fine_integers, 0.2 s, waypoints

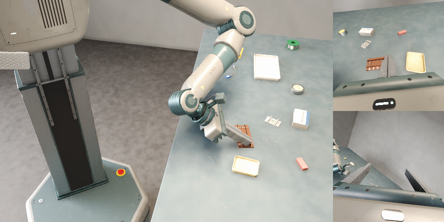R 604 -72 563, 33 94 -7, 88 -28 39, 128. L 441 503 22, 32 72 -62, 91 -41 0, 1. Camera 1009 -31 806, -68 31 -67, 42 91 -1
60398,-7189,56261,-13458,-14361,-16754,12800,44087,50278,2236,-20705,-13346,-10031,93

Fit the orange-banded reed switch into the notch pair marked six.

60386,-7187,56263,-13453,-14356,-16766,12800,44044,50258,2161,-20702,-13347,-10029,1393
